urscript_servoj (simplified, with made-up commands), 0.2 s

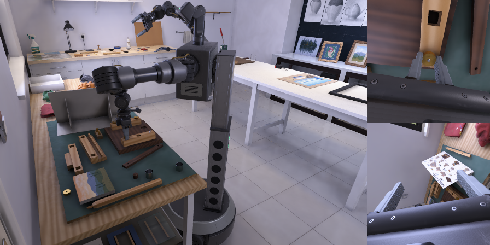R joints 147 61 -112 107 -45 25 -1, 550 -282 591, 60 62 -50, -1 -63 -78, 110. L joints 96 54 -120 131 -68 -14 -158, 368 341 92, 0 0 -100, -63 78 0, 25. Torso joints 792. Base. Camera -204 1394 736, 21 -88 -43, -97 -24 1
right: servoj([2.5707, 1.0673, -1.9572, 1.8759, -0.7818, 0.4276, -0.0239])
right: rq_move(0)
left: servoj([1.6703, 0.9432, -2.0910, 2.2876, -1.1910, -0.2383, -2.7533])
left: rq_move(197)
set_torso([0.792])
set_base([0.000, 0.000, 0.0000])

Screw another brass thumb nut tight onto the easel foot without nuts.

right: servoj([2.5632, 1.0749, -1.9605, 1.8864, -0.7753, 0.4180, -0.0267])
left: servoj([1.6619, 0.9380, -2.0982, 2.2787, -1.1799, -0.2463, -2.7581])
left: rq_move(215)
set_torso([0.797])
set_base([0.000, 0.000, 0.0004])
